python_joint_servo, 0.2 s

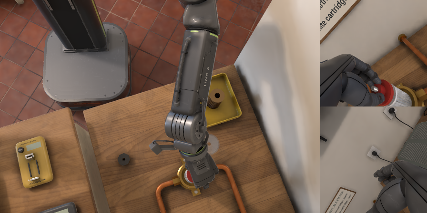R joints 85 39 -63 131 -143 70 -12, 495 12 444, 39 92 -3, 86 -38 -35, 81, tips 13 -10 103, 18 89 104, 3 90 105, -11 90 102, -24 88 86. L joints 103 58 -119 75 70 -47 52, 632 456 150, 1 2 -100, -92 -40 -2, 14, tips 12 -25 104, 20 -50 105, 5 -52 106, -9 -36 47, -18 -35 43. Torso joints 713. Base. Camera 656 367 960, -25 1 -97, 4 100 0
right.servo_j([1.491, 0.685, -1.100, 2.294, -2.494, 1.221, -0.207])
right.gripper.move(0.081)
right.move_thumb(0.013, -0.010, 0.103)
right.move_index(0.018, 0.089, 0.104)
right.move_middle(0.003, 0.090, 0.105)
right.move_ring(-0.011, 0.090, 0.102)
right.move_little(-0.024, 0.088, 0.086)
left.servo_j([1.789, 1.020, -2.074, 1.300, 1.224, -0.819, 0.912])
left.gripper.move(0.014)
left.move_thumb(0.012, -0.025, 0.104)
left.move_index(0.020, -0.050, 0.105)
left.move_middle(0.005, -0.052, 0.106)
left.move_ring(-0.009, -0.036, 0.047)
left.move_little(-0.018, -0.035, 0.043)
torso.move(0.713)
base.move(0.000, 0.000, 0.000)

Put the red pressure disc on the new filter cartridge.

right.servo_j([1.490, 0.686, -1.101, 2.295, -2.495, 1.221, -0.206])
left.servo_j([1.771, 1.018, -2.075, 1.297, 1.213, -0.803, 0.925])
left.gripper.move(0.000)
left.move_thumb(0.012, -0.033, 0.102)
left.move_index(0.020, -0.048, 0.104)
left.move_middle(0.005, -0.047, 0.104)
left.move_ring(-0.009, -0.036, 0.046)
left.move_little(-0.018, -0.034, 0.044)
